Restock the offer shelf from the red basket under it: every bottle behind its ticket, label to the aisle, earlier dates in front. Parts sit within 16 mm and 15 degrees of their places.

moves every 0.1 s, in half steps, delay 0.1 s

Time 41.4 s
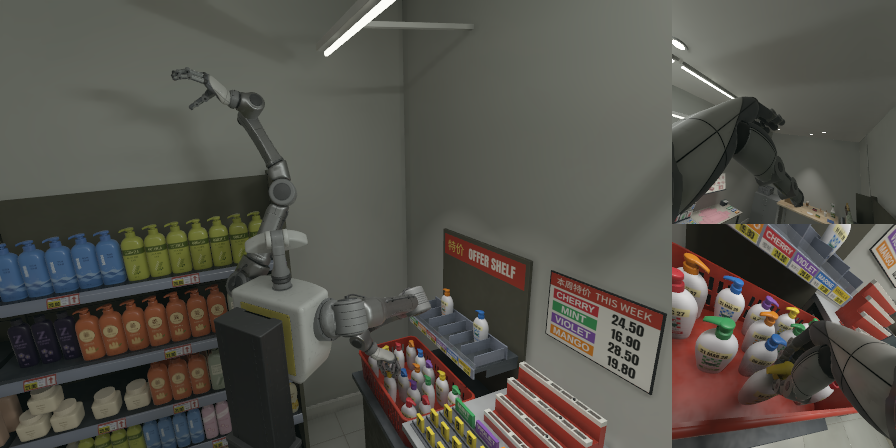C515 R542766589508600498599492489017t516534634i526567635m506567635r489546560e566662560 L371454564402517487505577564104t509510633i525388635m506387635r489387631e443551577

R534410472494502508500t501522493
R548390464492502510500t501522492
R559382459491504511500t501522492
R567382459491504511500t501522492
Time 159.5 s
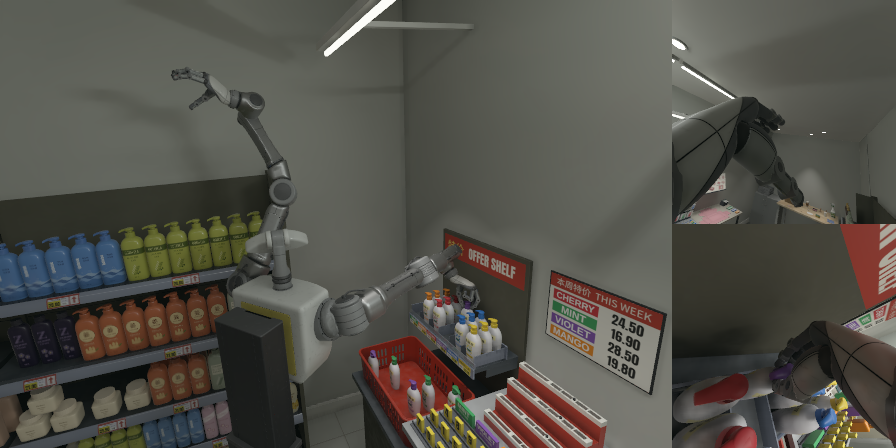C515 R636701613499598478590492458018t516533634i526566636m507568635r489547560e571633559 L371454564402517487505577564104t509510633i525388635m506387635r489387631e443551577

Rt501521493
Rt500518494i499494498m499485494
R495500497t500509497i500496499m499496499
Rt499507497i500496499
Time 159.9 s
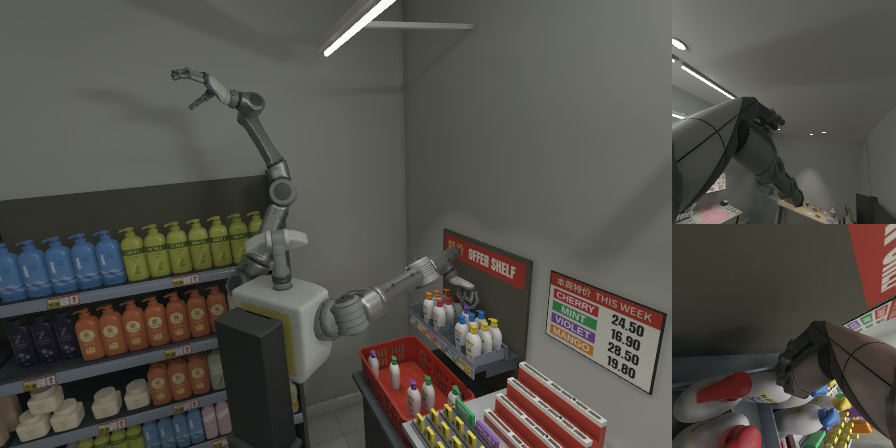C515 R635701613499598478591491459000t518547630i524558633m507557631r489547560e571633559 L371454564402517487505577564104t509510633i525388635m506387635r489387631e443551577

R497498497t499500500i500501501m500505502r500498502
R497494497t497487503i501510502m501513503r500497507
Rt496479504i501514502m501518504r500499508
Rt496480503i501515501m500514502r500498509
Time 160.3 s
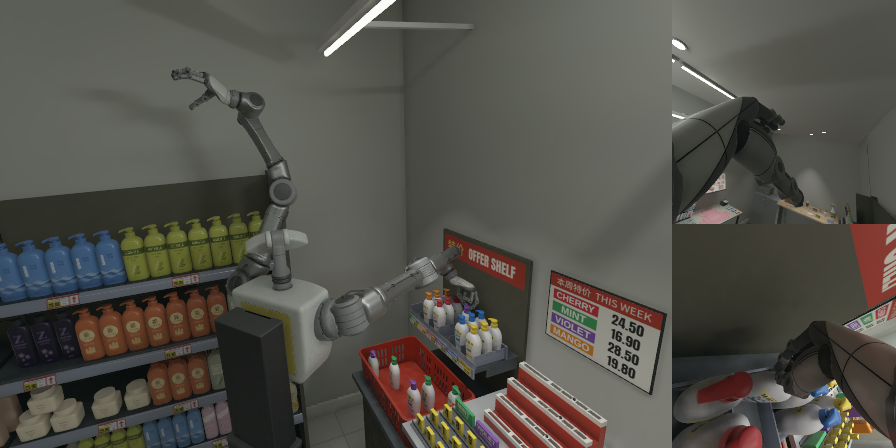C515 R636701613499598478591491459007t517542632i525564635m507565634r489544565e571633559 L371454564402517487505577564104t509510633i525388635m506387635r489387631e443551577

Rr500499505
R495496497
hold
R495494497
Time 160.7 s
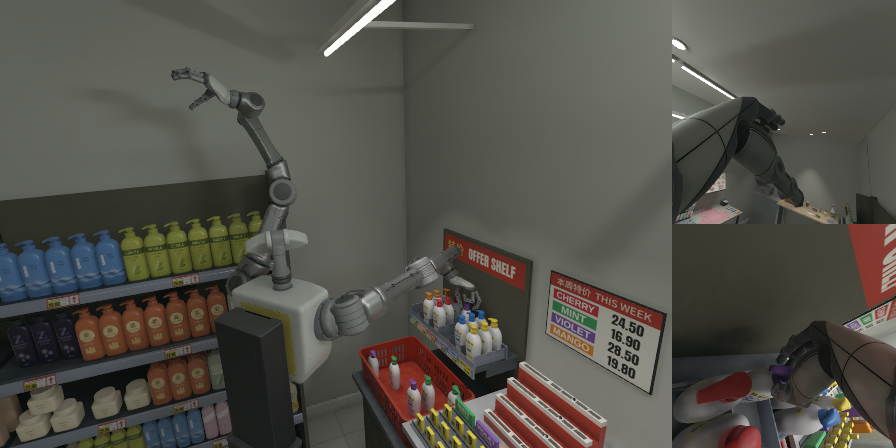C515 R635701613499598478591491459034t514526634i526576635m507576635r489543571e571633559 L371454564402517487505577564104t509510633i525388635m506387635r489387631e443551577

hold
hold
hold
hold
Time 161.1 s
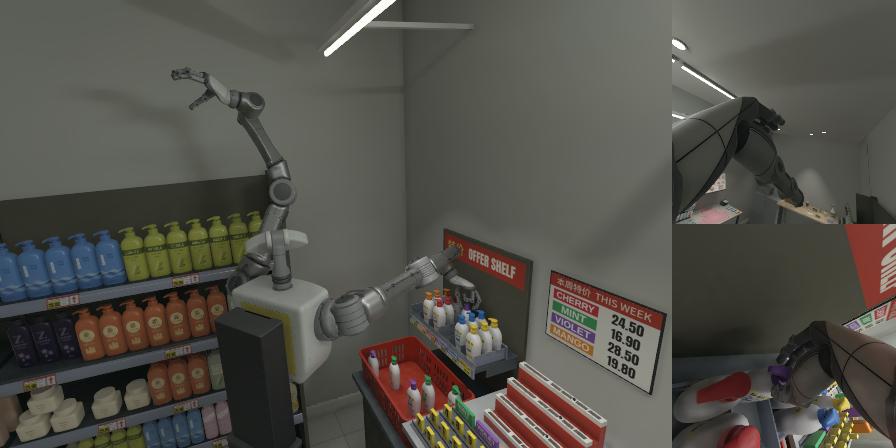C515 R635700613499598478591491459034t514525634i526576635m507576635r489543571e571633559 L371454564402517487505577564104t509510633i525388635m506387635r489387631e443551577

hold
R495496495
hold
R495496495
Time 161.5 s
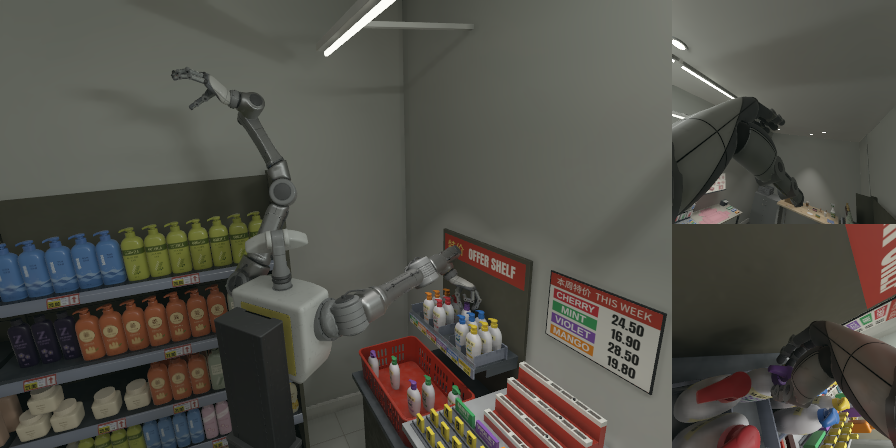C515 R635700613499598478591491459034t514525634i526576635m507576635r489543571e571632559 L371454564402517487505577564104t509510633i525388635m506387635r489387631e443551577

hold
hold
R493500498
R489502499t500502500i500499500m500499500
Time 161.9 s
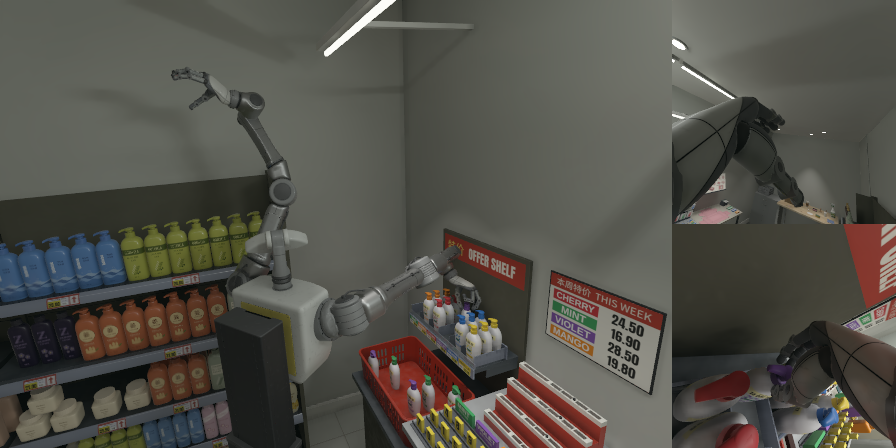C515 R635700612499598478591491459034t514525634i526576635m507576635r489543571e571632558 L371454564402517487505577564104t509510633i525388635m506387635r489387631e443551577

Rt501506500i500495500m500495500
R493498498t501509500i500492500m500492500
R495498497t502510500i500490500m500490500
Rt500505499i499498499m500498499
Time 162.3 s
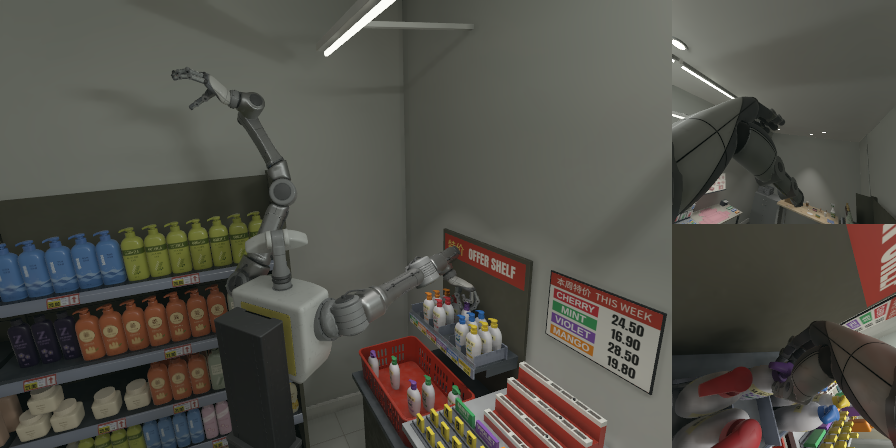C515 R634701613499598478591491459021t516532634i526569636m507569635r489543571e572632558 L371454564402517487505577564104t509510633i525388635m506387635r489387631e443551577

Rt501512496i499495498m500496497r500500497
Rt502521493i498492497m500492496
Rt502521492i498489497m500490496r500500497
Rt502521493i498488497m500489496r500500497
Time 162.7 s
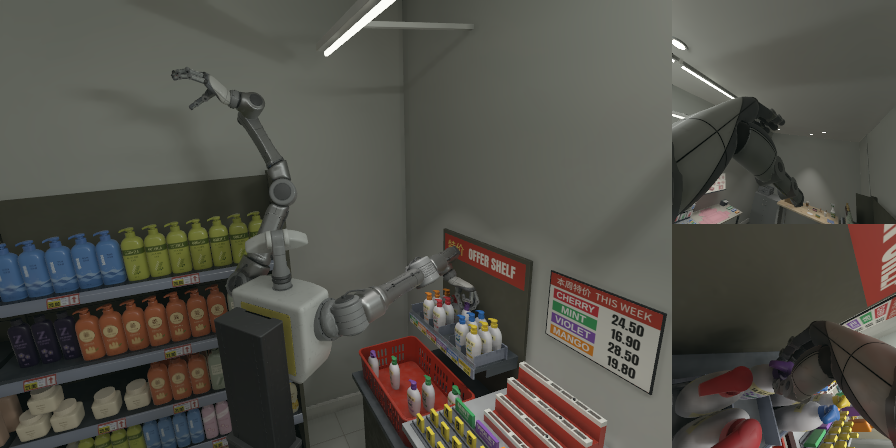C515 R634701613499598478591491459018t516535633i526569635m507569634r489543568e572632558 L371454564402517487505577564104t509510633i525388635m506387635r489387631e443551577

Rt501520493r500500497
Rt501520493m499489496r500500497
R497490497t501521493r500501497
R497484497t501521493m499490496r500501497
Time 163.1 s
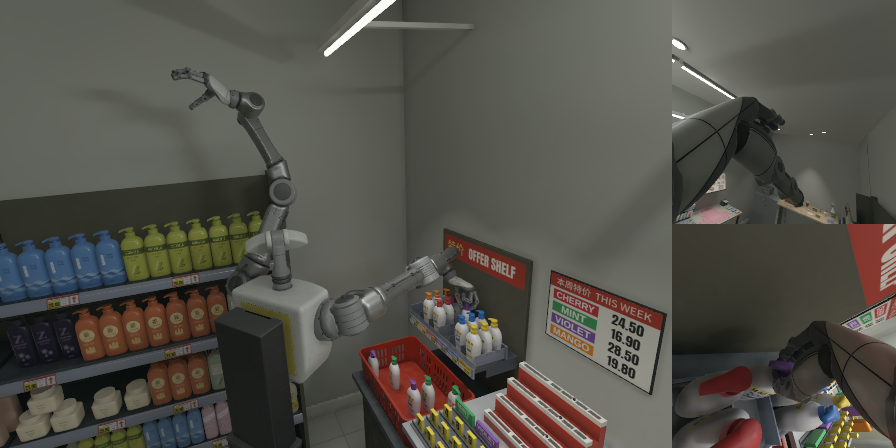C515 R634701613499598478591491459018t516535634i526569635m506568635r489544564e572632558 L371454564402517487505577564104t509510633i525388635m506387635r489387631e443551577

Rt501521493r500501497
R495490497t501521492
Rt501521492r500501498
Rt501521492
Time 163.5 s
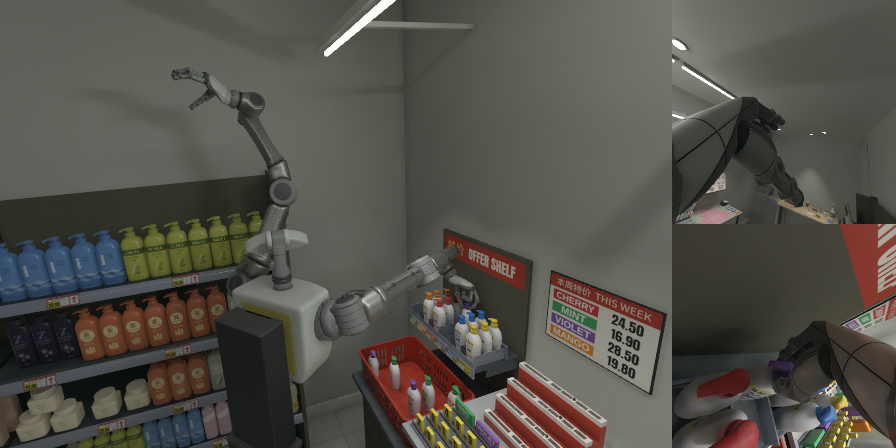C515 R634700613499598478591491459018t516535634i526569635m506568635r489545561e572631558 L371454564402517487505577564104t509510633i525388635m506387635r489387631e443551577

R495492497500496500500t501521493r500502499
R497490497499476498500t501521493i498488496
R496488495499456498500t501521493
R494490493502444499500t501521492
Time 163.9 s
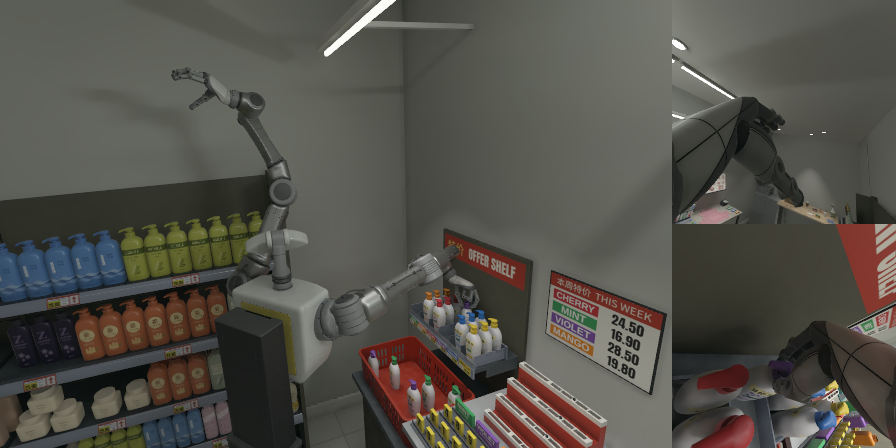C515 R635699613504597478596490474018t516535634i525569635m506568635r489547560e576626552 L371454565402517487505577564104t509510633i525388635m506387635r489387631e443551577

R494494493502442499500t501521492
R496502495502456499500t501521492
R495508497502472499500t500521492e511490480
R496508501500486500500t500521493
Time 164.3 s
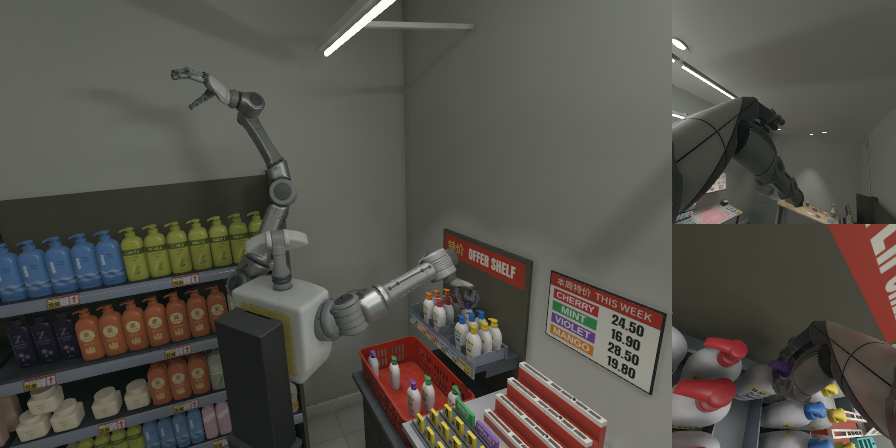C515 R635700612511598481599490506018t516535633i525569635m506568635r489547560e582619541 L371454563402517487505576564104t509510633i525388635m506387635r489387631e443551577

R496502501t500521493
R496500499t500521493
Rt500521492
R497498497t500521492
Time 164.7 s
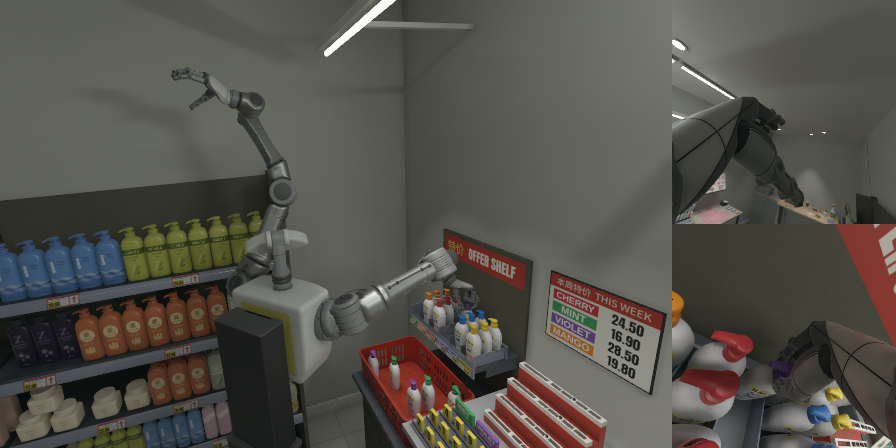C515 R634701612511598481599490508018t516534634i525569635m506568634r489547560e582619541 L371454564402517487505577564104t509510633i525388635m506387635r489387631e443551577

Rt500521492
R498500499t500516495i499491497m500493497
R496498501t500505499i500497499m500498499
Rt500499500i500501500m500501500
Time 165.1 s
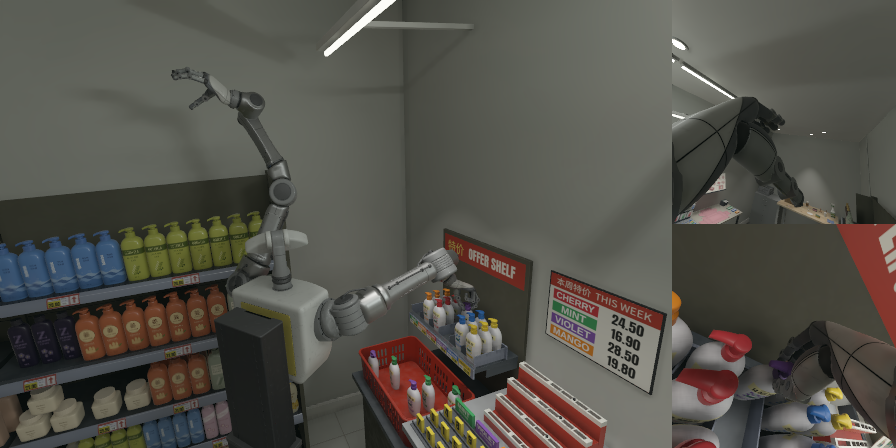C515 R635701612511598481599490508018t516534634i526569635m506568635r489547560e582619541 L371454564402517487505577564104t509510633i525388635m506387635r489387631e443551577

R496498499
Rt500499500i500501500m500501500
R498496499i500501500
Rt500497500i500503500m500503500
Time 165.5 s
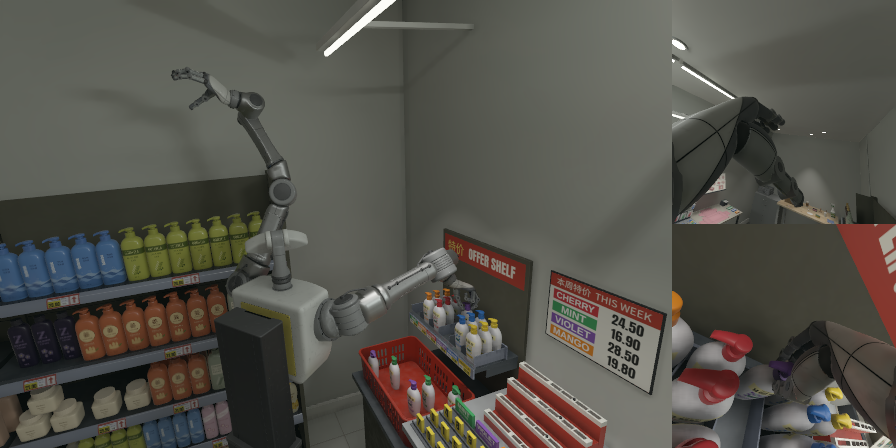C515 R635701612511598481599490508022t516532634i526571635m506570635r489547560e582619541 L371454564402517487505577564104t509510633i525388635m506387635r489387631e443551577

Rt499493500i500505500m500506500r500499503
R496490499t499494500m500507500r500497506
R498474499m501504500r500497507
R499456498r500498507
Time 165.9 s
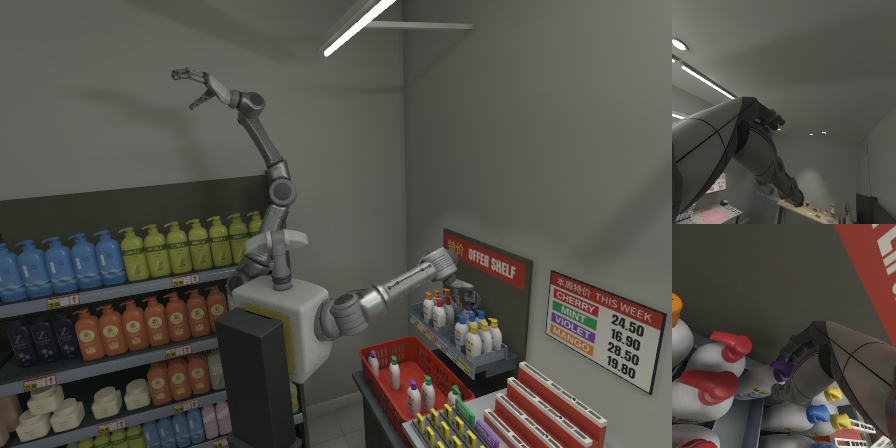C515 R635699612511598481599490508034t515526634i526576635m506577635r489544566e582618541 L371454564402517487505577564104t509510633i525388635m506387635r489387631e443551577

R499444498t500499500m500499500
R493440498502500499500r500500503
R472458489504502499500
R449486481506502498500r500500501
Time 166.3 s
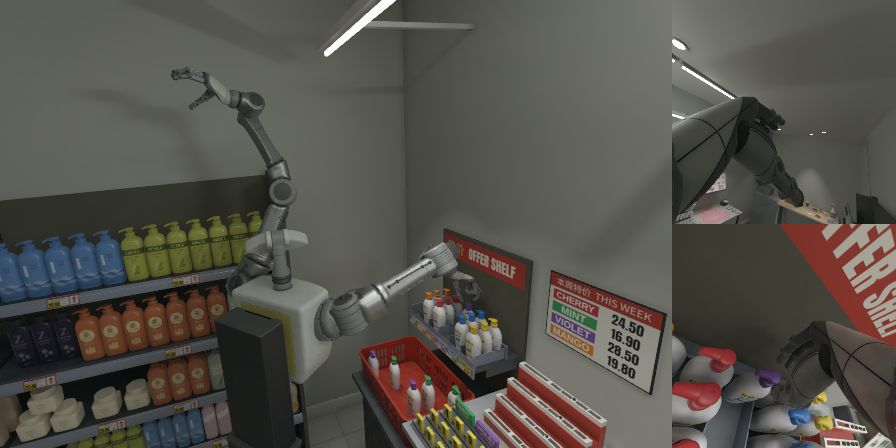C515 R633689611511598483599490507034t514526634i526576635m506576635r489543571e582612538 L371454564402517487505577564104t509510633i525388635m506387635r489387631e443551577

R421520470508504500500
R401544463510504499500
R393564457510504499500
R394576455513504501500
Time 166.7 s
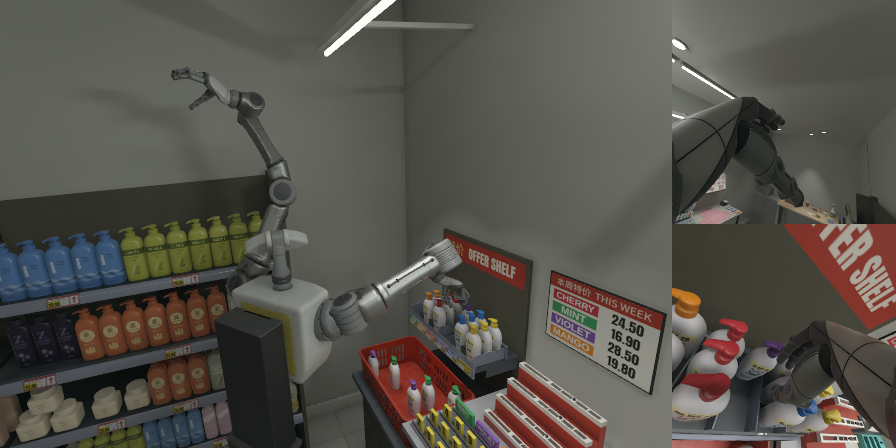C515 R615697605513599490599488504034t514525634i526576635m506576635r489543571e584608532 L371454564402517487505577564104t509510633i525388635m506387635r489387631e443551577

R400586453513506501500
R405594449513506503500
R411596448513504503500
R416598444513504503500
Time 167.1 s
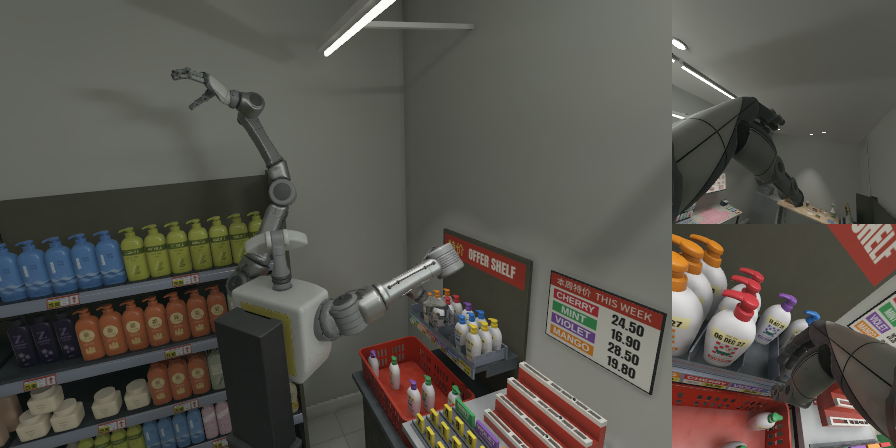C515 R596716595512599500599488499034t514525634i526576635m506576635r489543571e585614532 L371454564402517487505577564104t509510633i525388635m506387635r489387631e443551578

R420600443513504503500e499554527
R422602445513506503500e496566532
R425602446513506503500
R429602445513504503500
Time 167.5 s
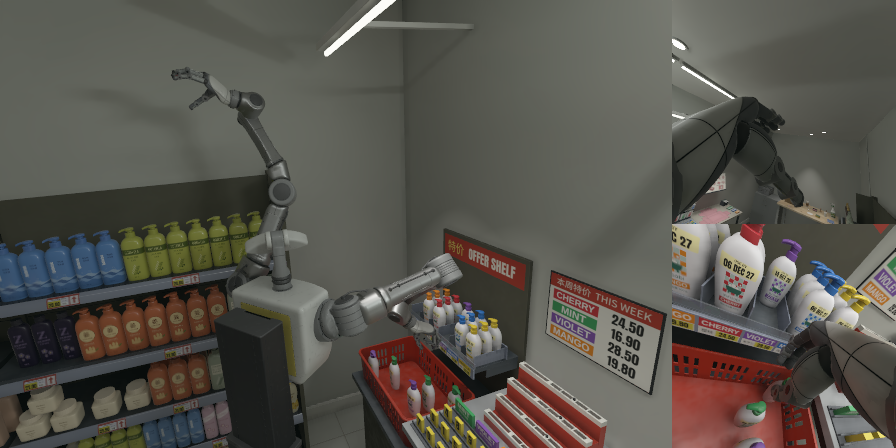C515 R579738584511599509599490495034t514525634i526576635m506576635r489543571e585627538 L371454564402518487505577564104t509510633i525388635m506387635r489387631e443551577

R439594451513504501500
R449584458511504501500
R460566469508504500500
R473546478506502500500
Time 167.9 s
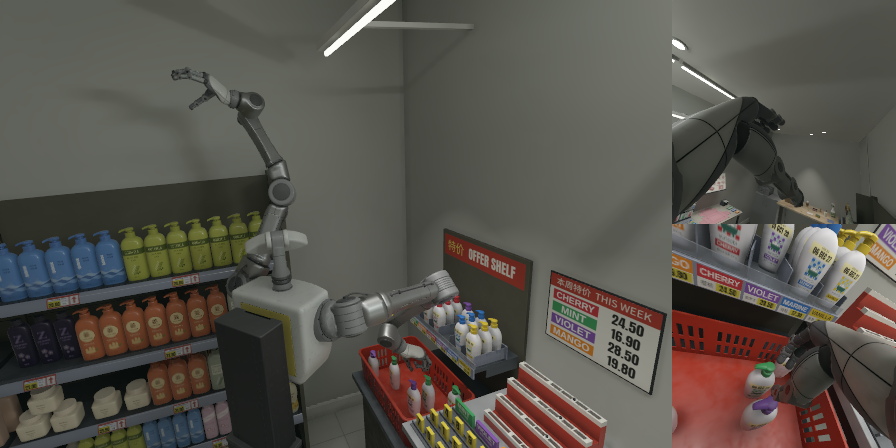C515 R569755576511598517599491491034t514525634i526576635m506576635r489543571e584644542 L371454564402518487505577564104t509510633i525388635m506387635r489387631e443551577

R484530488
R489518491
hold
R498500499
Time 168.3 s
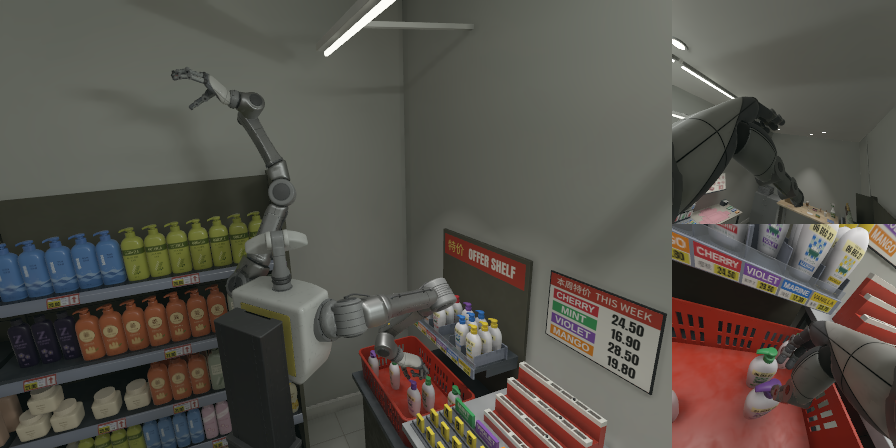C515 R566760574510598518599491491034t514525634i526576635m506576635r489543571e583649542 L371454564402517487505577564104t509510633i525388635m506387635r489387631e443551577

hold
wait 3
R500498500
hold
R500498500
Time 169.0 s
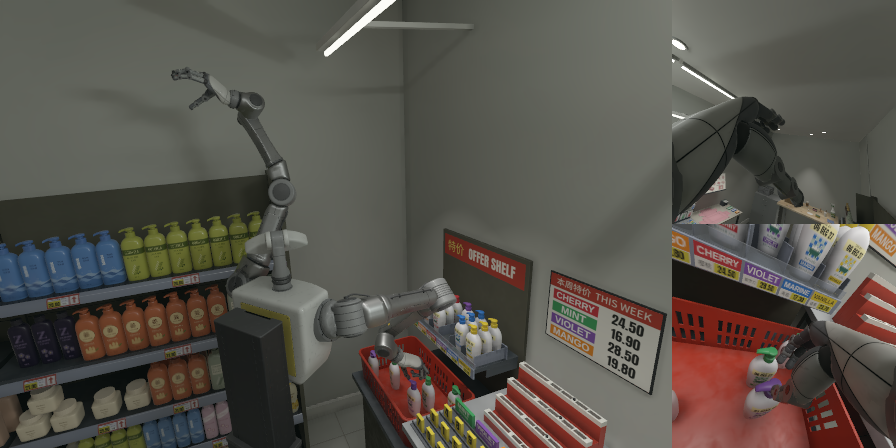C515 R567760575510598518599491491034t514525634i526576635m506576635r489543571e583649542 L371454564402517487505577564104t509510633i525388635m506387635r489387631e443551577

hold
hold
hold
R493516496502502499500
R490532492504502499500
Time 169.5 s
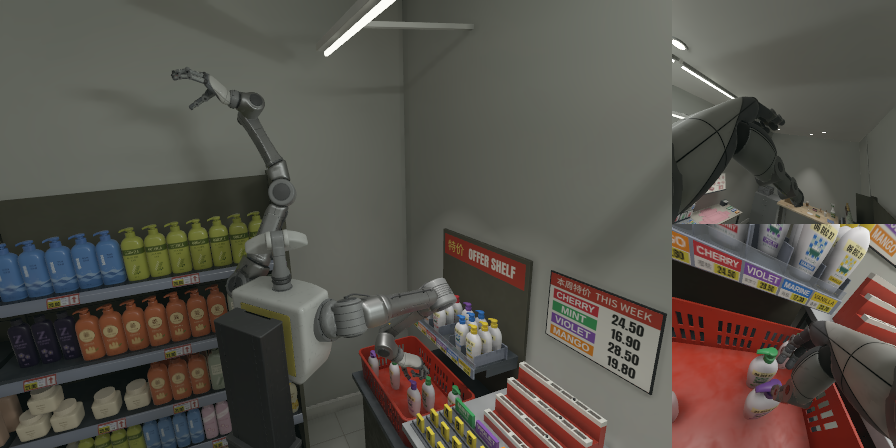C515 R567761575511598518599491490034t514525634i526576635m506576635r489543571e583650543 L371454564402517487505577564104t509510633i525388635m506387635r489387631e443551577

R490542492
R493540496502500499500t500501500i500498500
R496534499t501504500i500495500m500496500
R498524501t501507500i500492500m500492500
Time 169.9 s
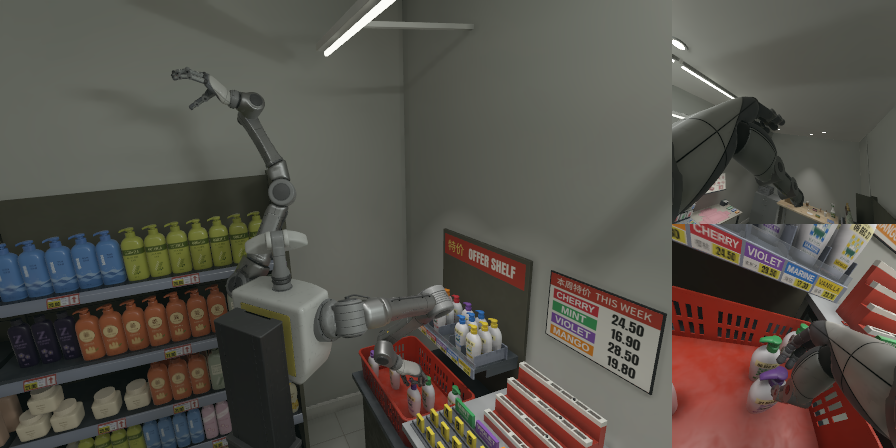C515 R565770574511597520599491490032t515527634i526574635m506575635r489543571e581658543 L371454564402517487505577564104t509510633i525388635m506387635r489387631e443551577

R498516501t502510500i500493500m500490500
R500510500t501508501i500495500m500496501
Rt500497500i500499500
Rt500506498i499495499m500497499r500500499
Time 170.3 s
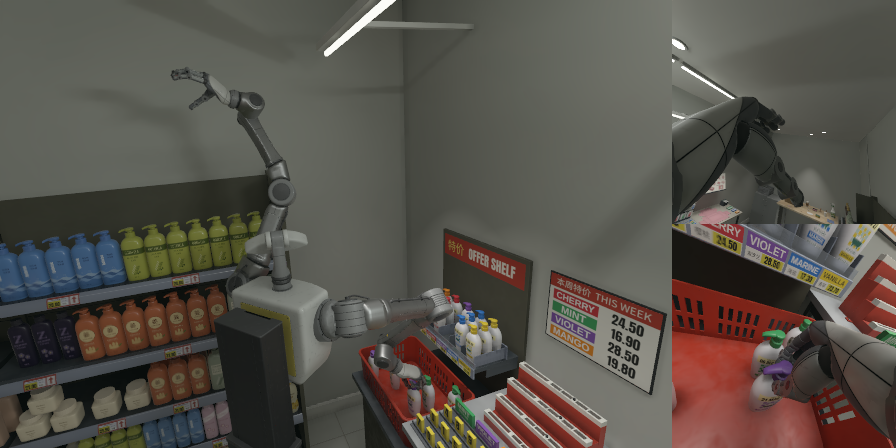C515 R566772574511597520599491490021t515532635i526569636m506569636r489543571e580660544 L371454564402518487505577564104t509510633i525388635m506387635r489387631e443551577

R498500499t501515494i498491497m500492496r500500497
R498498499t502524492i498489496m500490495
R498484499t502522492i498489496r500500497
R498472501t502523492i498488496m500489495r500500497
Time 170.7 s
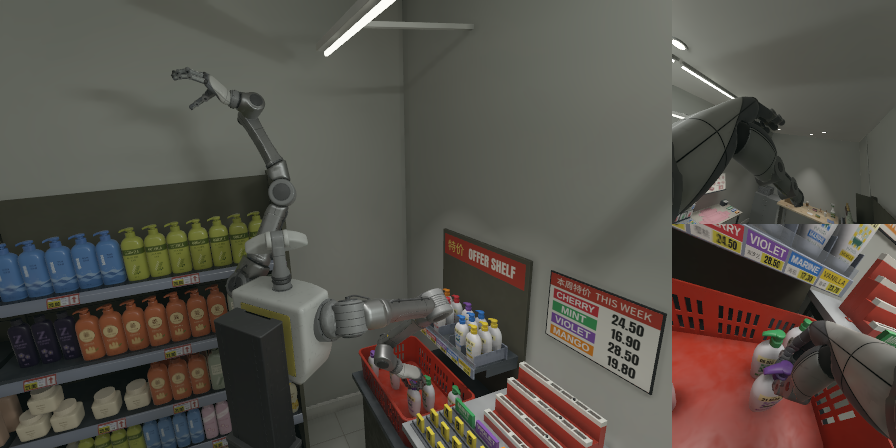C515 R565772574511597520599491490018t516533634i526567635m507567635r489543568e580659544 L371454564402517487505577564104t509510633i525388635m506387635r489387631e443551577

R498470501t502522493m500489496r500500497
R500476500t502522493r500500497
Rt502522493r500501497
R498492499t502522492r500501497
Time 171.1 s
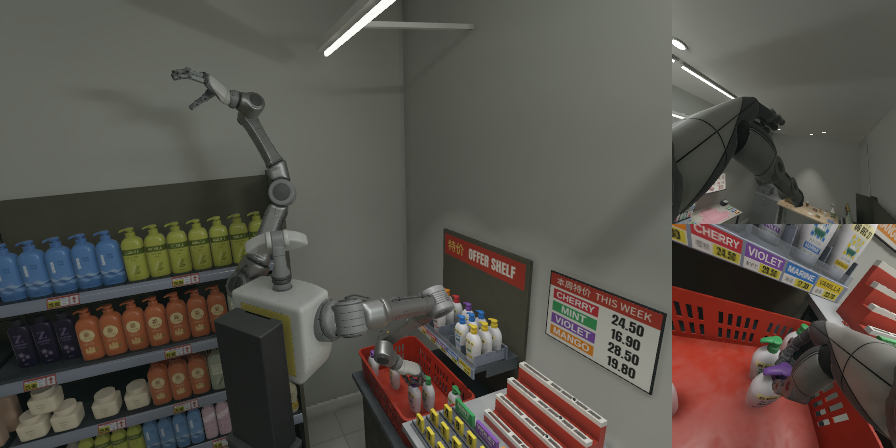C515 R566768574511597520599491490017t516534634i526566635m507567635r489544564e581656543 L371454564402517487505577564104t509510633i525388635m506387635r489387631e443551577

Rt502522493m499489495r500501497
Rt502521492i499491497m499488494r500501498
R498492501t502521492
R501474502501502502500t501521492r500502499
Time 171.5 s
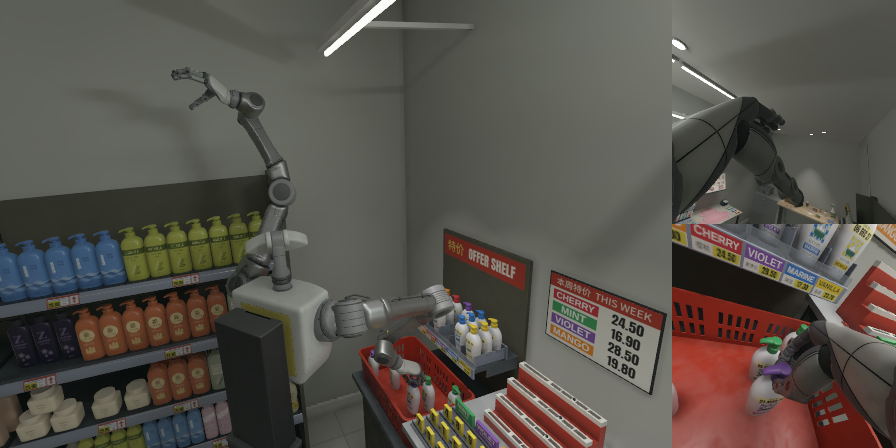C515 R566767574511597520599491490015t516534633i526565635m506567635r489545561e581656543 L371454564402517487505577564104t509510633i525388635m506387635r489387631e443551577

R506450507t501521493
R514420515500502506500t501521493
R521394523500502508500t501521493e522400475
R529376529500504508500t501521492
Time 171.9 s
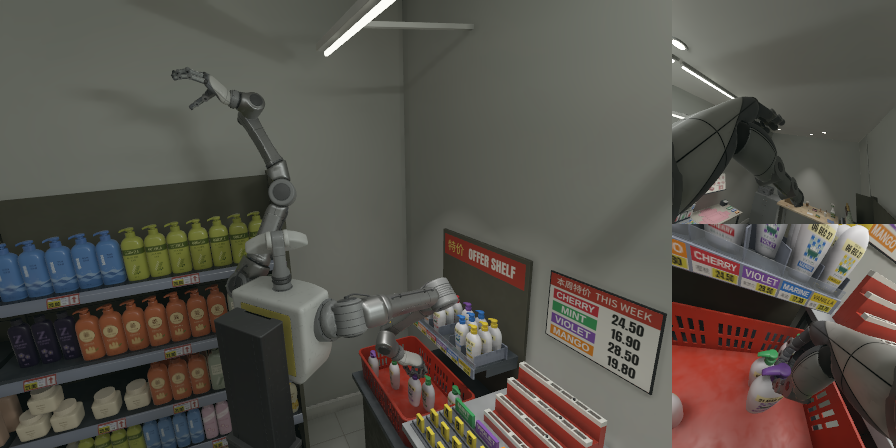C515 R569753577507598520599495488012t516537633i526564635m506567635r489547560e585642539 L371454564402517487505577564104t509510633i525388635m506387635r489387631e443551577

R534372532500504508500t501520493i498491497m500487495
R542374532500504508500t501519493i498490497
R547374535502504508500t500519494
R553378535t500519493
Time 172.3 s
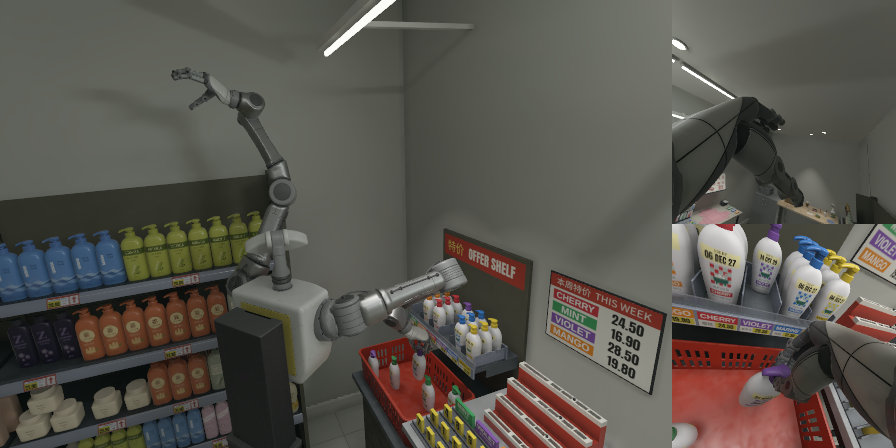C515 R577727584502598520599501485012t516537633i526564635m507566635r489547560e589621528 L371454564402517487505577564104t509510633i525388635m506387635r489387631e443551577

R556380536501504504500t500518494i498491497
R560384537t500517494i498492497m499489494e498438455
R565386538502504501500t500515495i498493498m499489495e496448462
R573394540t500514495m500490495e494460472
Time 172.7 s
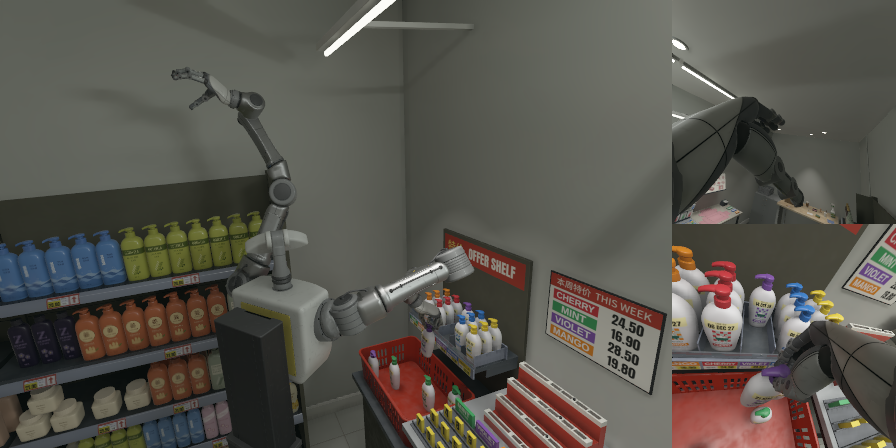C515 R590704592501598520598503483012t516536633i526564635m506566635r489547560e589608518 L371454564402517487505577564104t509510633i525388635m506387635r489387631e443551578

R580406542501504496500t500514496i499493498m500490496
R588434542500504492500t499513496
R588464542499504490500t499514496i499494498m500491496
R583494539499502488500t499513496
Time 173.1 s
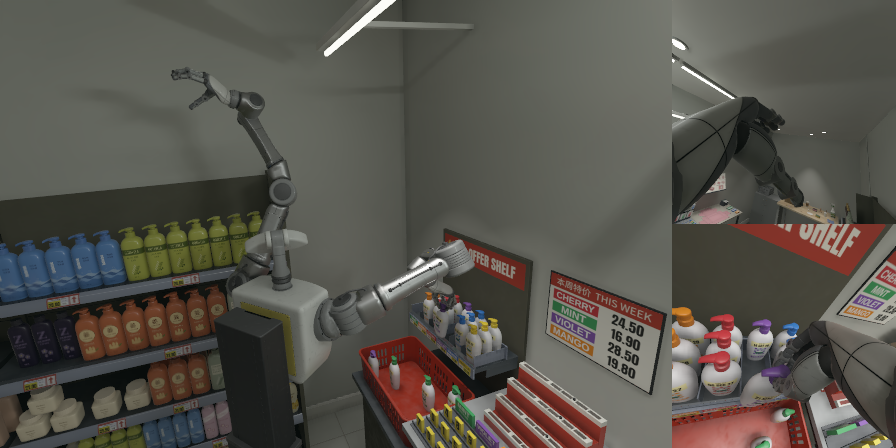C515 R609690601505598520598499480013t516536634i526564635m506566635r489547560e588604517 L371454564402517487505577564104t509510633i525388635m506387635r489387631e443551578

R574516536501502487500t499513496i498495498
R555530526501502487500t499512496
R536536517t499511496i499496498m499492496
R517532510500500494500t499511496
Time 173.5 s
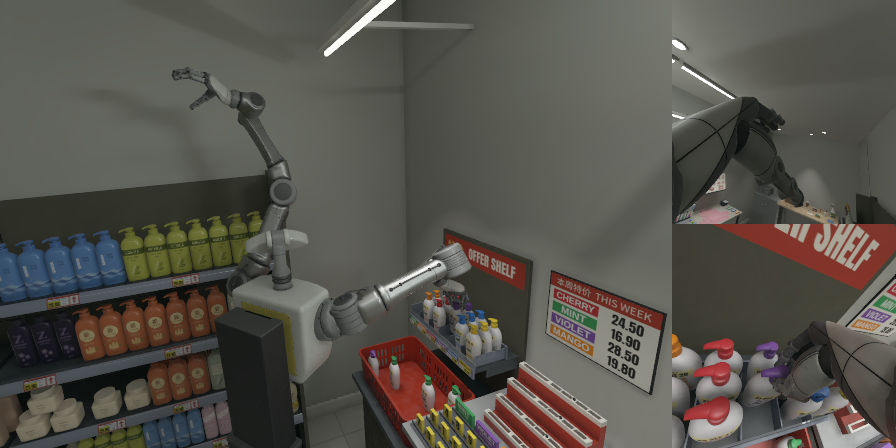C515 R622695607511598519598493479013t516536634i526564635m507566635r489547560e588610524 L371454564402517487505577564104t509510633i525388635m506387635r489387631e443551578

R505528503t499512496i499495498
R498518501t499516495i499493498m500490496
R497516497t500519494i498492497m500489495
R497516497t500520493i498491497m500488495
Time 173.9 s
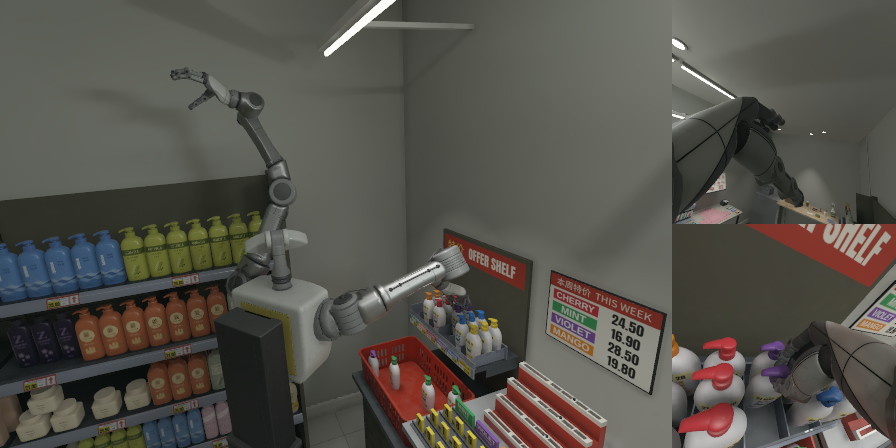C515 R623698608513597519597491479012t516536633i526564635m506566635r489547560e588612526 L370454563402518487505576564104t509510633i525388635m506387635r489387631e443551578

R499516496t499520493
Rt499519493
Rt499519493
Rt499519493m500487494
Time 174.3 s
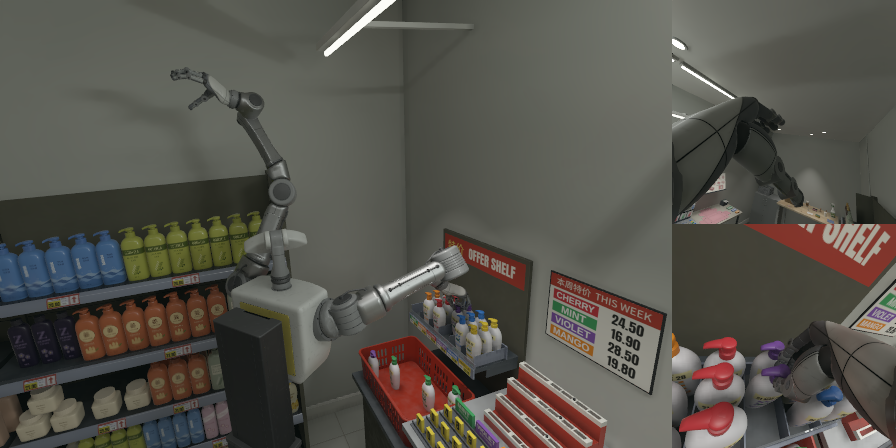C515 R623698608513597519597491479012t516537633i526564635m506566635r489547560e588612526 L371454564402518487505577564104t509510633i525388635m506387635r489387631e444551578

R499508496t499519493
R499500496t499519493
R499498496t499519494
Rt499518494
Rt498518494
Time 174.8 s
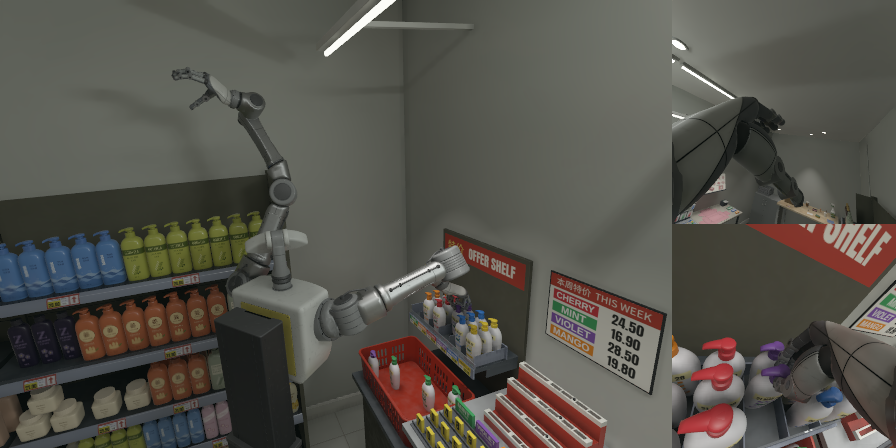C515 R623698608512597519597492479012t516537633i526564635m507566635r489547560e588612525 L371454564402517487505577564104t509510633i525388635m506387635r489387631e443551578

Rt498517494i498492497m499488494
Rt498513496i499494498m500491496
Rt499504499i500498500m500497499
Rt500499500i500501500m501500500
